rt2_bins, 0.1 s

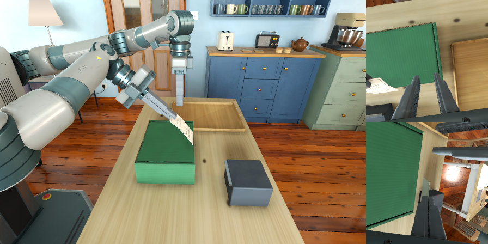R 727 -39 200, 74 1 -67, 67 1 74, 0. L 746 88 198, 0 0 -100, -1 100 0, 30. Base. Camera 784 -594 497, -3 87 -50, 100 4 1

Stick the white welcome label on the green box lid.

0 122 133 128 128 128 128 255 128 128 128 128 128 128 195 128 128 128
